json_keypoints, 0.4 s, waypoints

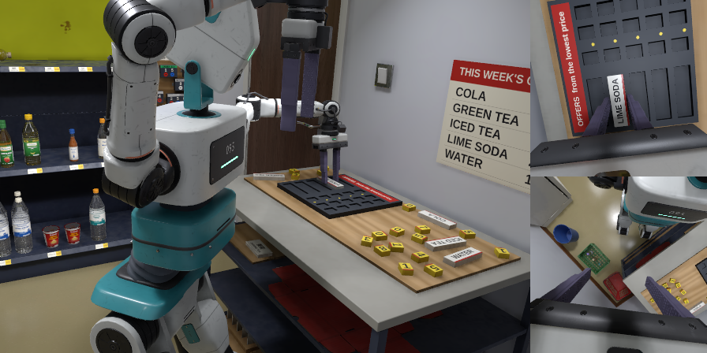R 340 -153 424, 0 0 -100, 0 100 0, 128. L 278 681 42, 12 -10 -99, -67 -74 -1, 40. Base. Camera 536 -972 584, -28 91 -31, 95 31 5
{"right": {"points": [339.9, -153.3, 543.9, 340.0, -227.2, 423.8, 339.8, -79.2, 423.9]}, "left": {"points": [264.2, 692.6, 160.2, 258.3, 658.5, 41.4, 298.7, 703.0, 41.8]}, "base": [0.0, 0.0, 0.000]}

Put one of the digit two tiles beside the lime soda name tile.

{"left": {"points": [264.3, 693.3, 171.8, 254.5, 656.0, 52.9, 301.7, 707.5, 53.4]}}
